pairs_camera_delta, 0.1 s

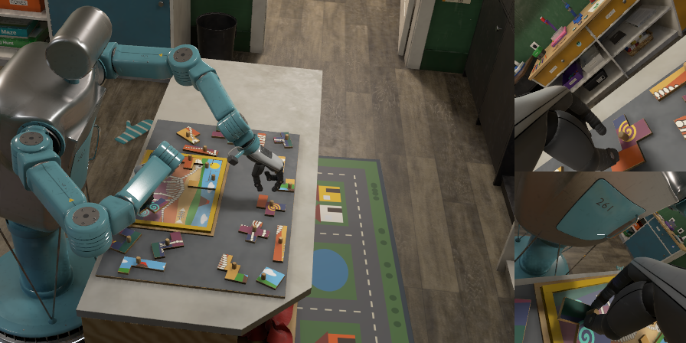R -299 70 1827, -5 79 61, -52 -54 66, 1, tips 15 35 125, 16 58 125, 6 44 69. L 29 46 1911, -7 79 61, -100 -3 -7, 13, tips 15 -27 124, 15 -66 125, 6 -43 74. Base. Camera 1271, 6 -79 -61

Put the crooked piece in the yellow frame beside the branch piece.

R: position x=-23 y=-10 z=+12 rotation rx=+1.1 ry=-14.9 rz=-10.9 grip=-1 thumb thumb_x=+1 thumb_y=+4 thumb_z=-1 index index_x=+1 index_y=-4 index_z=-1 middle middle_x=+0 middle_y=+0 middle_z=+0 | L: position x=+14 y=+17 z=+0 rotation rx=-0.2 ry=+2.7 rz=+1.4 grip=-1 thumb thumb_x=+0 thumb_y=+0 thumb_z=+0 index index_x=+0 index_y=+1 index_z=+0 middle middle_x=+0 middle_y=+0 middle_z=+0 | base forward=+0 left=+0 turn_left=+0.0
